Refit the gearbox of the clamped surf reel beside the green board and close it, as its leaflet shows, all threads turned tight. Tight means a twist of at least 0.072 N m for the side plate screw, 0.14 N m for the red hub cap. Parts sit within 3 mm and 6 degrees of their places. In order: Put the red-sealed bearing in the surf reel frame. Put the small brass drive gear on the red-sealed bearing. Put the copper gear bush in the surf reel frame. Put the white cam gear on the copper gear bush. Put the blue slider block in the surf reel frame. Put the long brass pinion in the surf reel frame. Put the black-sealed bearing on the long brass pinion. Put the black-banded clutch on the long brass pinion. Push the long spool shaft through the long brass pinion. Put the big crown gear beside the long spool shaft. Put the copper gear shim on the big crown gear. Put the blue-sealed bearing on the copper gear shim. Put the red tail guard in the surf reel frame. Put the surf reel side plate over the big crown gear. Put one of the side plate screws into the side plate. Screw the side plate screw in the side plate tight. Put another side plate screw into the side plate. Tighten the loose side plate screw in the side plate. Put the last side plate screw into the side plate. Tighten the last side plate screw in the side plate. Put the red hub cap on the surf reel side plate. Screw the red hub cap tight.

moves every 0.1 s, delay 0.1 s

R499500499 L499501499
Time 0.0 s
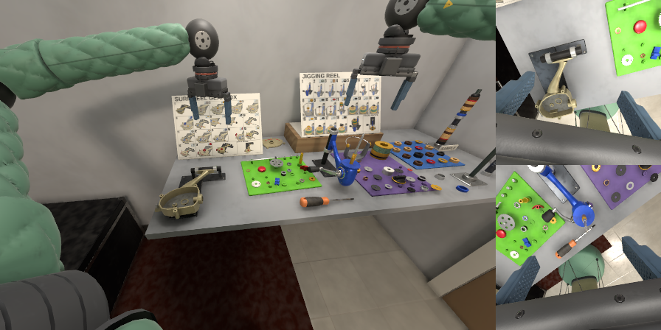C536 R590541374500600500594500465110e664508276 L472557388500600500594500465110e354522347 E520536

R499499499 L499499499
R499494499e501494499 L499494500e501493501
R498488500e500487499 L498488500e501486501
R498481500e500481500 L498482499e501480501
R498477499e500479500 L498478499e501477501
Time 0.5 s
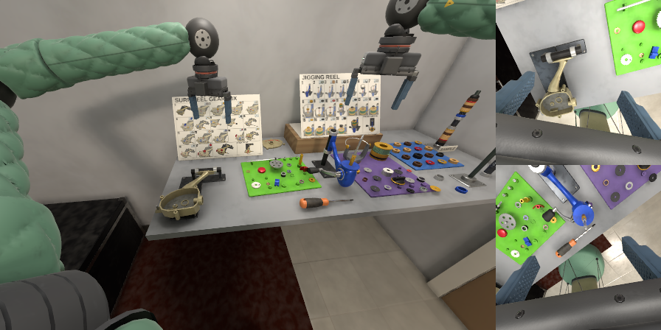C536 R590541374500600500594500465110e664507276 L472556388500600500594500465110e354522347 E520536

R499472499e500476499 L499473499e502474501
R499474499e500477499 L499475500e502475501
R499478499e501479499 L499478499e502477501
R498480500e501479500 L498480500e501478501
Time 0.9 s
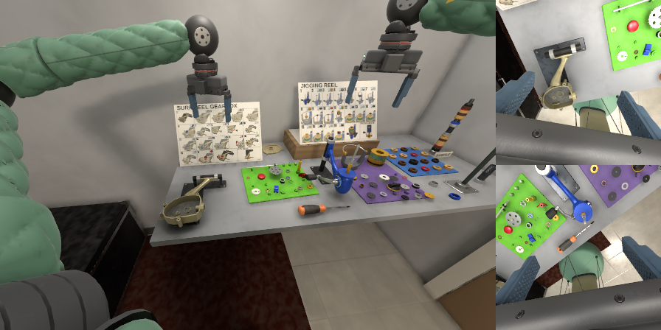C536 R590540374500600500594500465110e664507276 L472555388500600500594500465110e354522347 E520536

R498477500e501477499 L498478500e501476501
R498477499e501477499 L498478500e501475501
R499478499e501478499 L499478499e502476501
R499479499e501479499 L499479499e502476501
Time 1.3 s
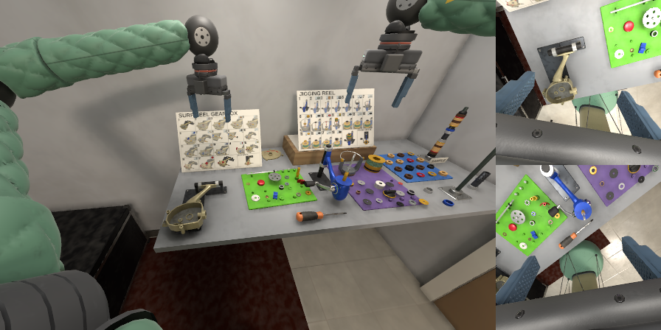C536 R590540374500600500594500465110e664507276 L471555388500600500594500465110e354522347 E520536

R499479499e501479499 L499480499e501477501
R498478499e501478499 L498479499e501476501
R498477499e501477499 L498477499e501476501
R498477499e500477499 L498477499e502476501
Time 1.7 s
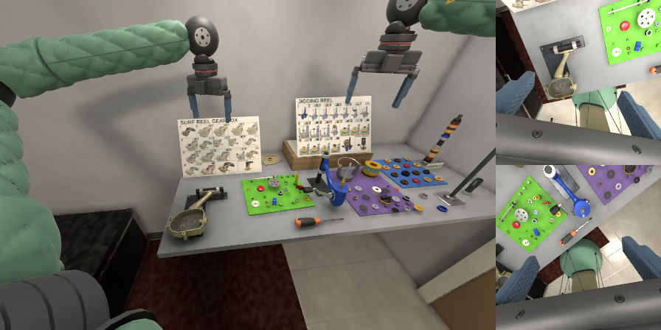C536 R590540374500600500594500465110e664507276 L472555388500600500594500465110e354522347 E520536

R499478500e500478499 L499479500e502477501
R499481500e501481499 L499482500e502478501
R498486499e502483499 L499486499e501480501
R498493499e502489499 L498493499e500487501
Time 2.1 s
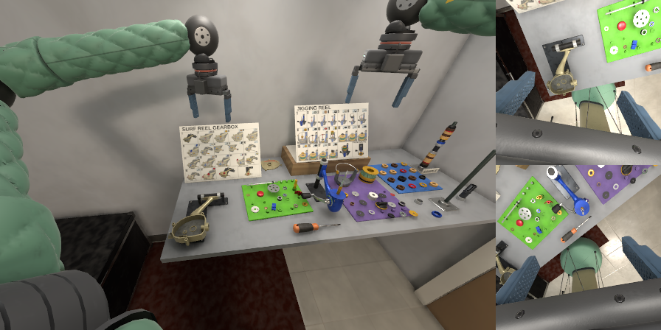C536 R590540374500600500594500465110e664507276 L472555388500600500594500465110e354522347 E520536

hold
hold
hold
hold
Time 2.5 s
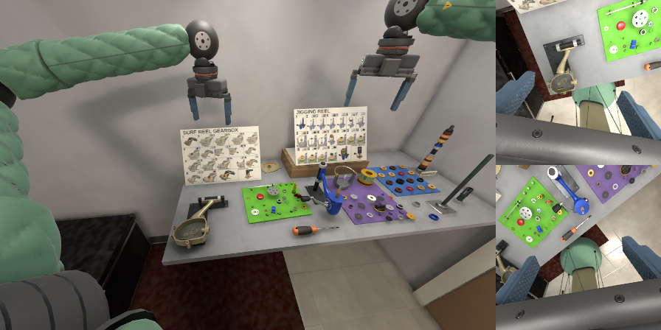C536 R590542374500600500594500465110e664508276 L471557388500600500594500465110e354522347 E520536

L499500499
B499500504
B495498514
B490496529
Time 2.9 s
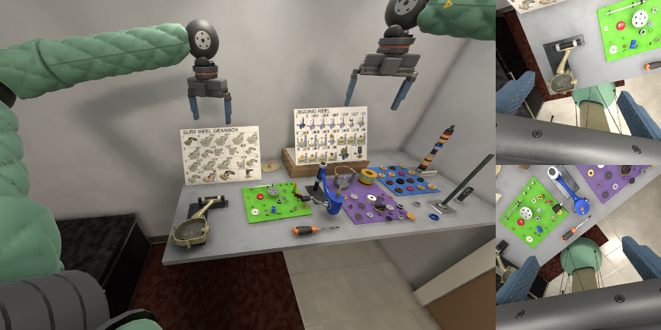C536 R590542374500600500594500465110e664508276 L472557388500600500594500465110e354522347 E520536

B485495544
B481493557
B477491567
B476490572
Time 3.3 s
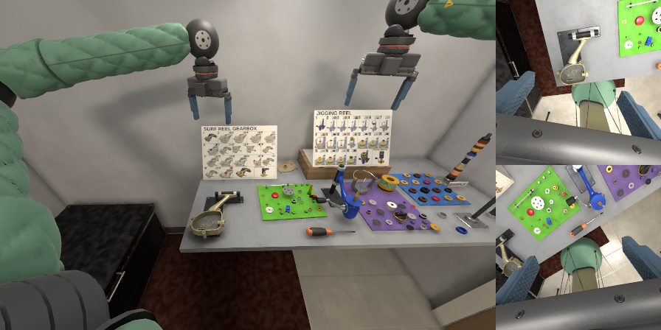C536 R591541374500600500594500465110e666508277 L472556388500600500594500465110e356522348 E520536

B475490577
B476490576
B478492568
B480493559
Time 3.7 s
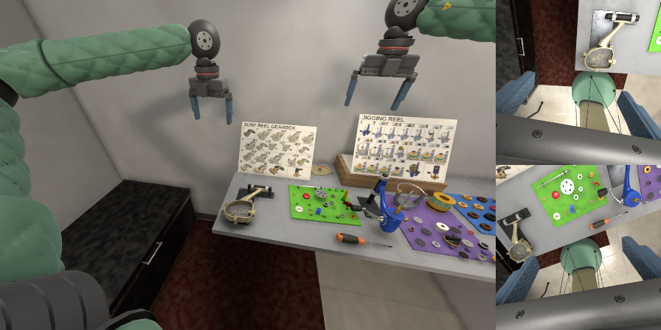C536 R591541375500600500594500465110e666508278 L473556389500600500594500465110e357522349 E520536

B484495547
B488496535
B494498517
hold
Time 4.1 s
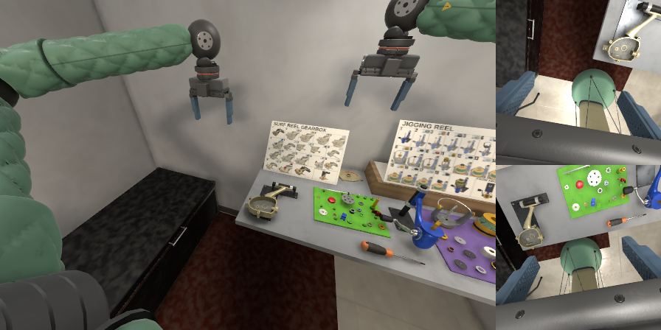C536 R591541376500600500594500465110e667508278 L473556389500600500594500465110e358522350 E520536

hold
hold
hold
hold
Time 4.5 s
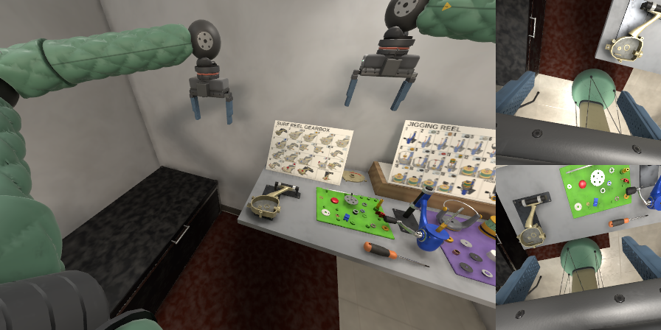C536 R591541375500600500594500465110e666508278 L473557389500600500594500465110e357522349 E520536

hold
hold
hold
hold
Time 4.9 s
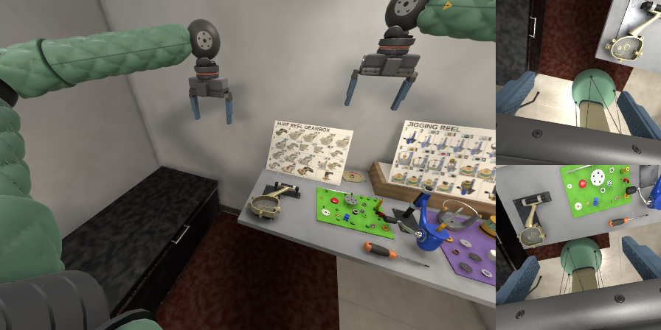C536 R591541375500600500594500465110e666508278 L473556389500600500594500465110e357522349 E520536

hold
E496501
E476506
E447513
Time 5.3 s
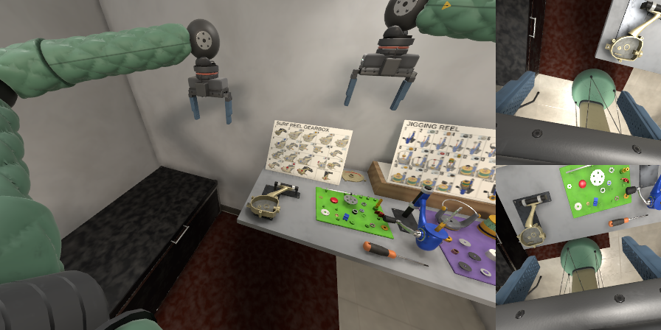C536 R590541376500600500594500466110e666508279 L471556388500600500594500466110e356522348 E519536

E421519
E412521
E427518
hold
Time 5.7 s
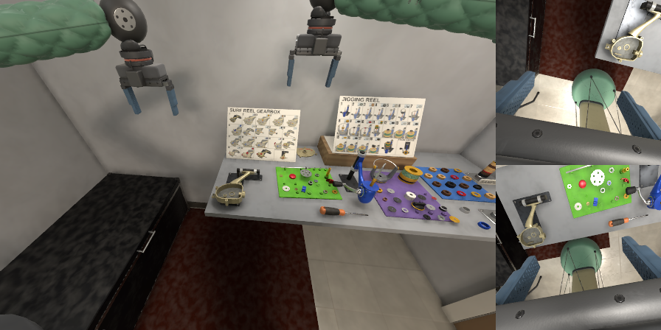C540 R542539396500600500600500495110e643506326 L425555373500600500600500495110e327520300 E502540

hold
hold
hold
hold
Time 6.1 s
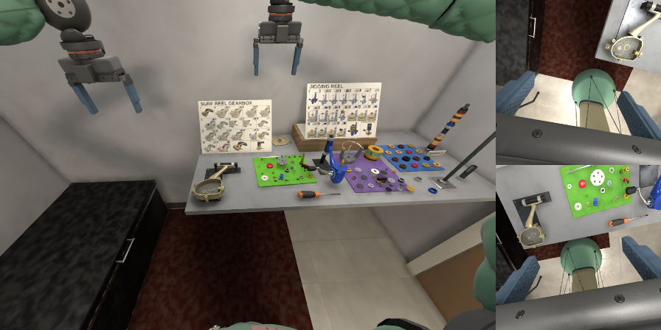C542 R523539400500600500600500506110e631506341 L410554364500600500600500506110e320519281 E496541

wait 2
R506510504498499500500 L491501500
R511520506497497501500 L479501499
R518533509495495501500 L465502497
R523540511493494501500e514522500 L456502496
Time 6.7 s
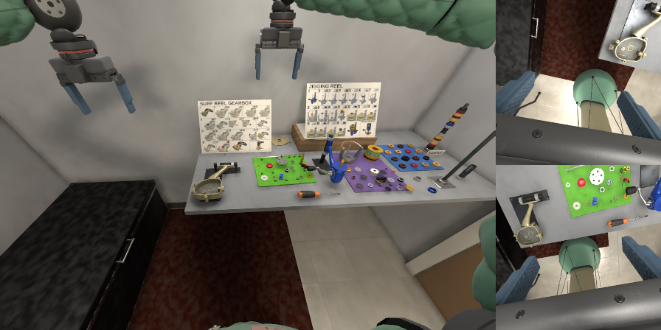C542 R526543401499600497600501509110e633508342 L404554363500600500600500506110e318521278 E496541

R526546513492493500500e514524500 L449501495
R526546513492493500500e512524501 L449501495
R527547513492493500500e512525501 L449501495
R528547514492493500500e511526501 L452502496
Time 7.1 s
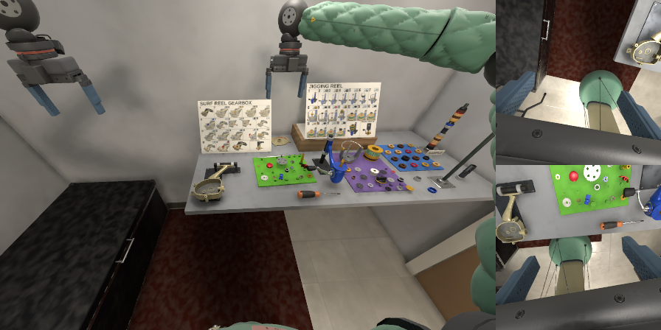C542 R536561406500599486598503518110e638519343 L383554361500600500600500506110e312530266 E496541

R528547513492493500500e509524501 L462501497
R526546513492493500500e507522501 L474501498
R524544512493494500500e505518501 L487501499
R520540510494495500500 L496501501
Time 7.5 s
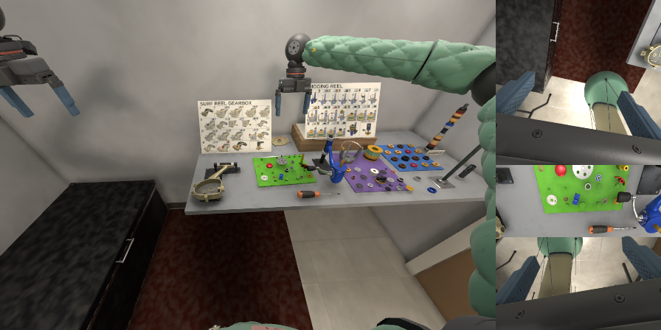C542 R547580411502597475596506528110e641529344 L368554359500600500600500506110e309535257 E496541

R513531506496496499500
R506523503497498499500
R502512501
R501505501
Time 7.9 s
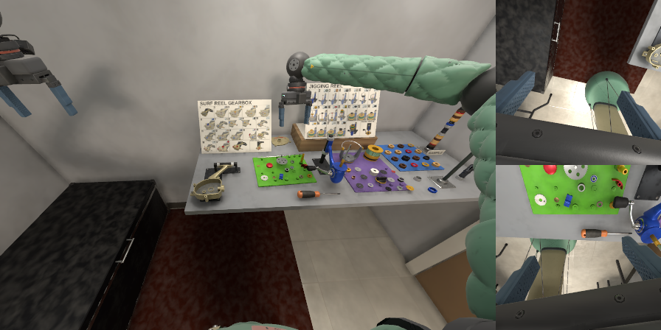C542 R551591412503595469595507532110e641535345 L367554359500600500600500506110e309536256 E496541

hold
hold
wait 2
R501503502 L501502502
R502504503 L502502503
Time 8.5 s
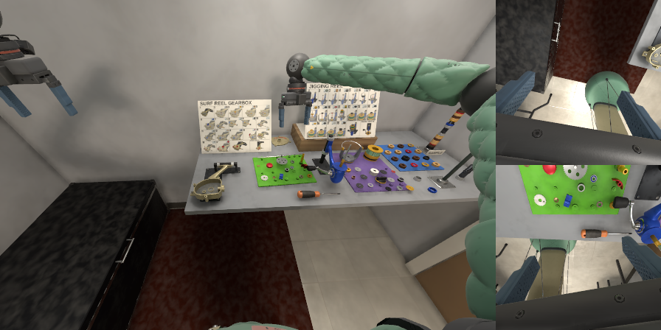C542 R551591412504595469595507532110e641536345 L368554360500600500600500506110e309536257 E496541

hold
hold
hold
R503512499501505501460
R507524496503512501460
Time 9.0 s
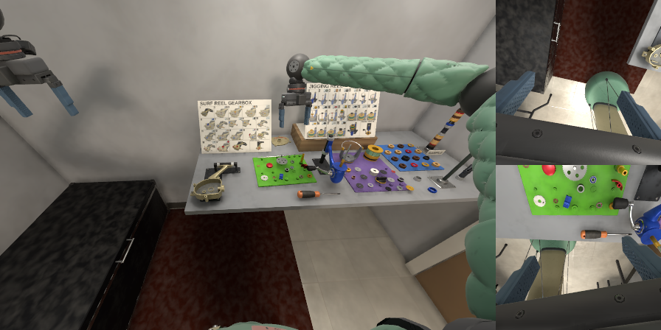C542 R551592413504595469595507531110e641536345 L368554360500600500600500506110e309535257 E496541

R512539494505521500460e523511484
R514547492507526499460 L502501501
R516553491508530499461
R517555490508531498500
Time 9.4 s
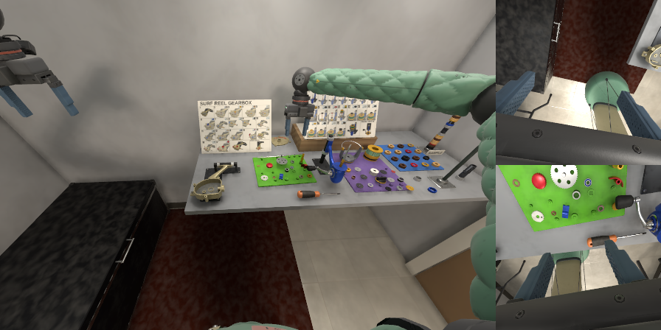C542 R555605410497597476600505507058e649541340 L368554360500600500600500506110e309535257 E496541

R518556491507531497500e526516478
R517555491507531497500e521513481
R518555491507531496500e518512483
R518554490506530495500
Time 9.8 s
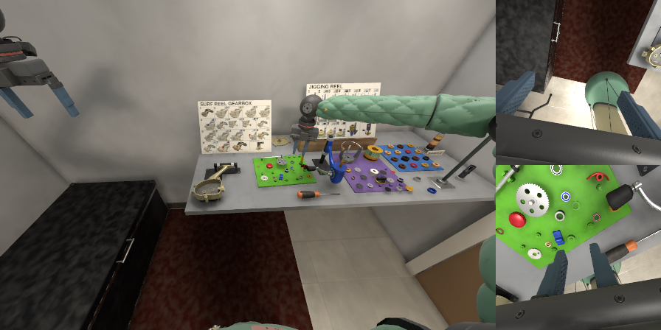C542 R562628406493599489593503464031e658549332 L368555360500600500600500506110e309536257 E496541

R516550491505526495500
R514545493504522496500
R509534496502516497500
R505525499501512498500
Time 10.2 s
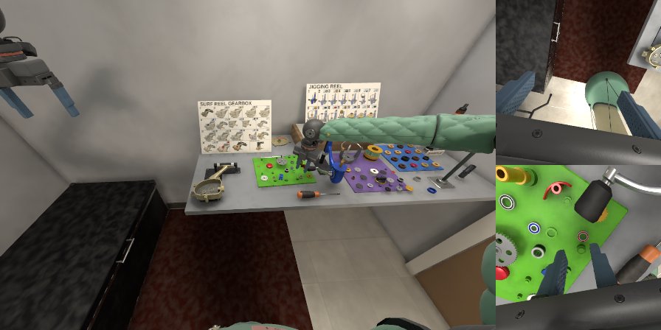C542 R568648402497600499573501432031e662555328 L368555360500600500600500506110e308536257 E496541

R502514500501506499500
hold
hold
hold
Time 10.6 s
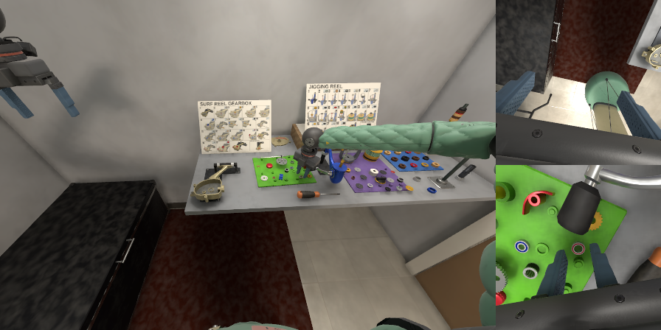C542 R569654401499600500565501424031e662558328 L368555360500600500600500506110e309536257 E496541

hold
hold
R500509502
R501515502500500499469
R501513501e499500502
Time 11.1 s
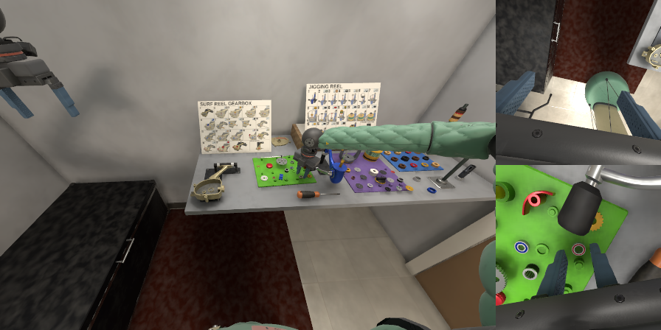C542 R569655401499600500565501424031e662558329 L368555360500600500600500506110e309536257 E496541

hold
hold
hold
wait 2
R500492501
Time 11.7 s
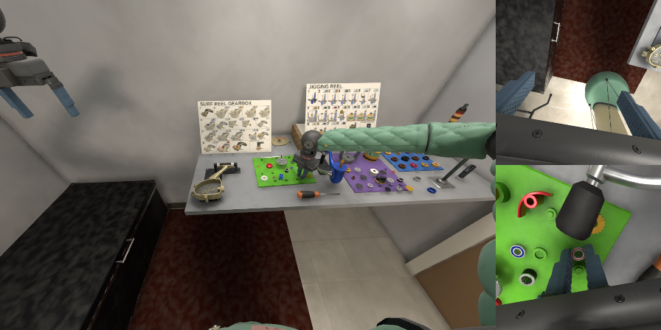C542 R569657401500600500565500424018e661558330 L368555360500600500600500506110e309536257 E496541

R499480501
R494466499
R486459497e500481499
R471463494e493481507
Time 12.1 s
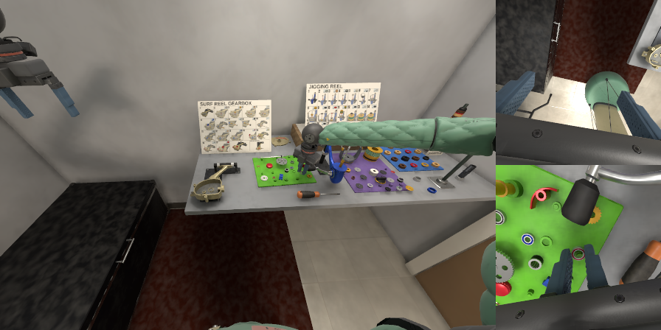C542 R568647401500600501565500424018e662556328 L368555360500600500600500506110e308536257 E496541

R459474492499499500500e484486516
R451488489e479492521
R448497488e473495525
R445501487e470496527
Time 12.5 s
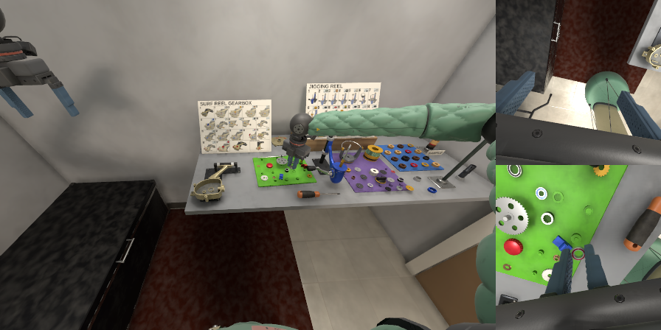C542 R550636397500600500566500425018e656549335 L368554360500600500600500506110e309535257 E496541

R446501487e468497527
R447502487e467499526
R446502487500499501500e464498526
R447502488
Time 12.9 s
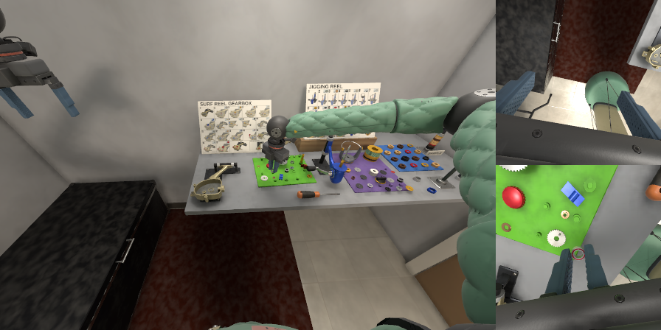C542 R528637391500600500566499425018e642549347 L368555360500600500600500506110e309536257 E496541

R447502488
R447502488
R447502488e455499523
R447502487e455497521
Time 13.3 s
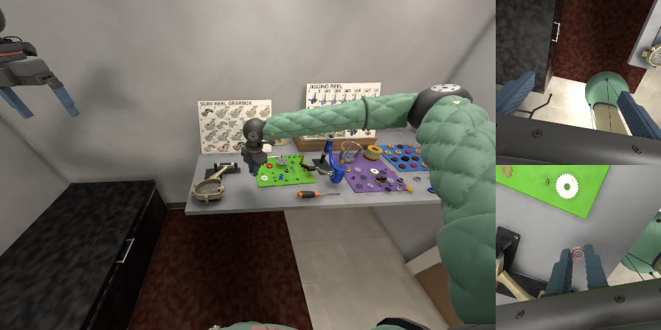C542 R505637386500600500566500425018e625550357 L368555360500600500600500506110e309536257 E496541

R447501487500499500500
R447501487
R447501488
R447505487
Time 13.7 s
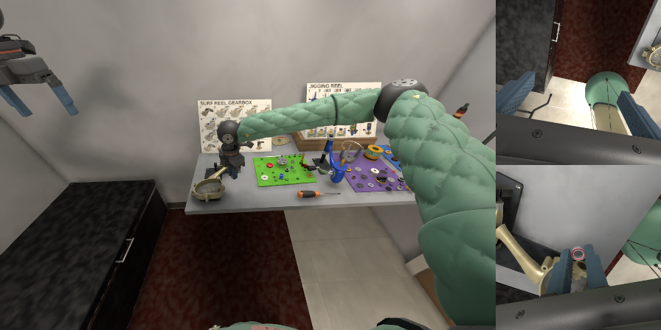C542 R483636380500600500567500426018e606549366 L368554360500600500600500506110e309535257 E496541

R450509488e451502512
R459518491 Le499500496
R469526493500499501500
R484527497
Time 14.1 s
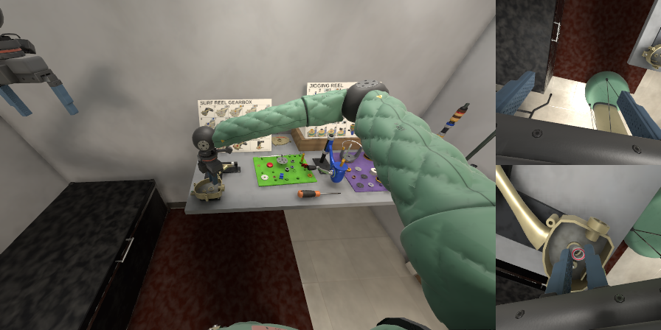C542 R464641375501600500567499426018e586552371 L368554360500600500600500506110e310536257 E496541

R496525499
R500514501
hold
hold
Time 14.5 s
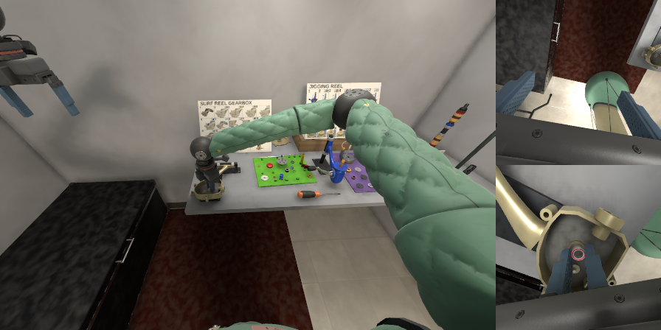C542 R461649375500600500567500426018e581557372 L368554360500600500600500506110e309535257 E496541

R501501501
hold
hold
R501503503
R501504504
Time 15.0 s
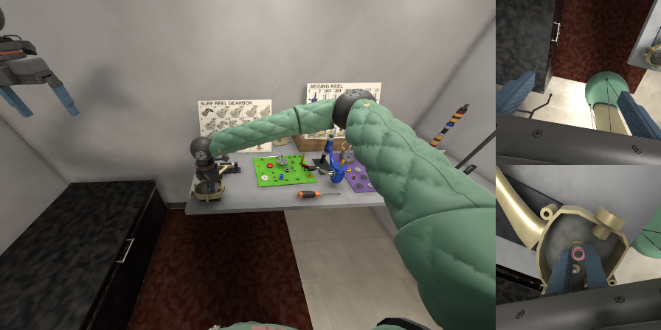C542 R461648375500600500567500426018e581557372 L368554360500600500600500506110e309535257 E496541

R501505503
R501504501
R501503501
hold
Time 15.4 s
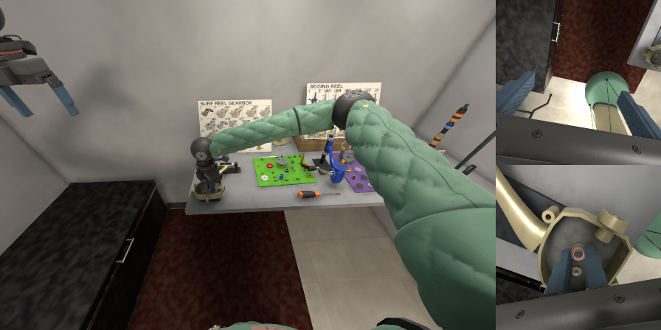C542 R461649375500600500568500426018e581558372 L368554360500600500600500506110e309535257 E496541

hold
R501507501
R501510501
R501511501
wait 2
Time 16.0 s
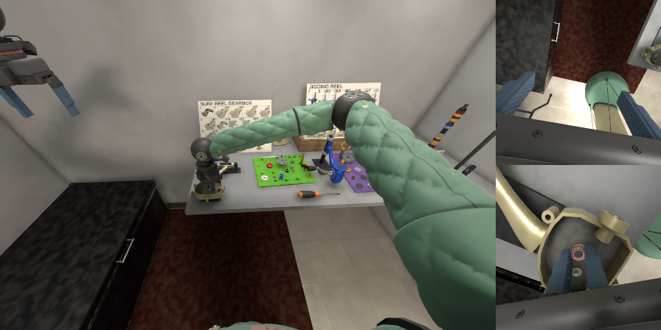C542 R461650376500600500568500426018e581558373 L368554360500600500600500506110e309535258 E496541

R501506501
R501502501500500500510
R501501501500500500508
hold
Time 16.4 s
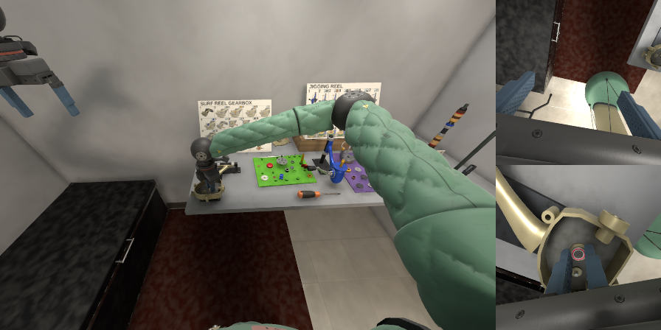C542 R461650376500600500568500426027e581558372 L368554360500600500600500506110e309535257 E496541

hold
hold
R501498501
R501496500
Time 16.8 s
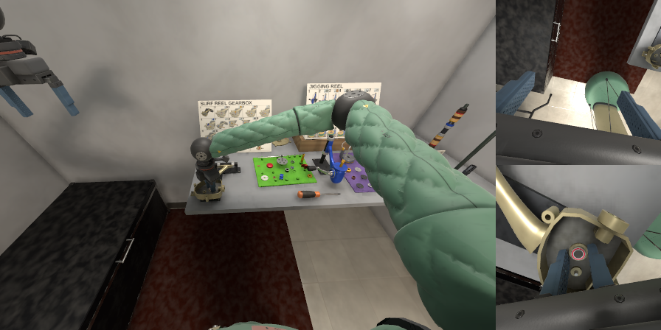C542 R461650375500600500568500426026e581558372 L368554360500600500600500506110e309535257 E496541

R501496500
hold
R500501501
R500502501500500500486
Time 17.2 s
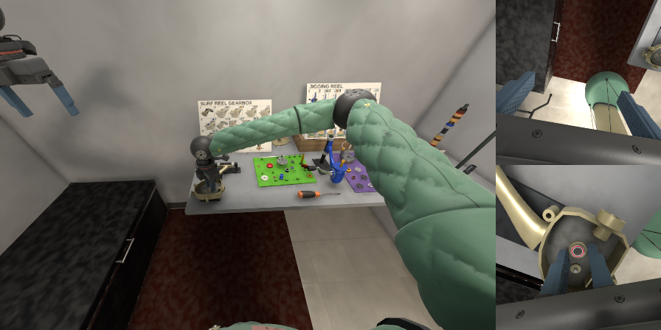C542 R461648375500600500568500426026e581557372 L368554360500600500600500506110e309535257 E496541

hold
R501502501
hold
R501503501
R501507501
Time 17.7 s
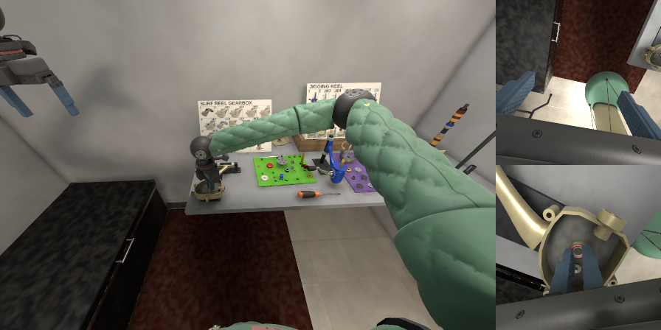C542 R461648375500600500568500426012e581557372 L368554360500600500600500506110e309535257 E496541

R501512501
R501514501
R501516501
R501517501
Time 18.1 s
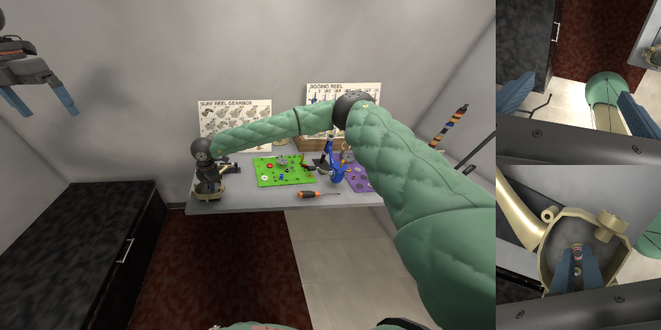C542 R461650376500600500568501426012e581558373 L368554360500600500600500506110e309535257 E496541

R501517501
hold
hold
R501512501
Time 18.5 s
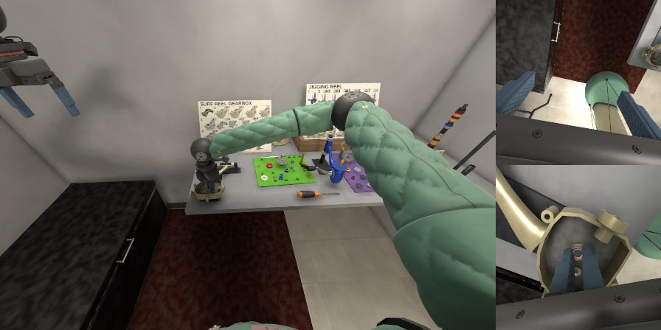C541 R460650376500600500568501426012e580559373 L368555360500600500600500506110e309535258 E496541

R501506501
R501502501
R501497501
R501487501500499500500
